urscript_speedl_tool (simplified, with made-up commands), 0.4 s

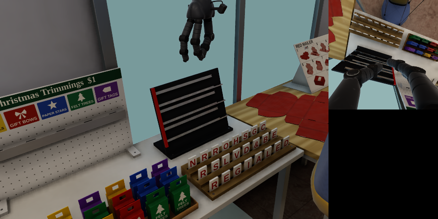R 106 220 884, -5 100 -2, -67 -4 -74, 31, tips 0 -13 177, 15 19 178, -15 63 178. Camera 627, -4 43 90, 100 9 0

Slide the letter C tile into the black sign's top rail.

speedl(in_tool([0.086, -0.151, 0.147, -0.16, -0.09, -0.33]), a=5)
rq_move(204)
set_thumb([0.000, 0.000, 0.000])
set_index([0.000, 0.000, 0.000])
set_middle([0.000, 0.000, 0.000])
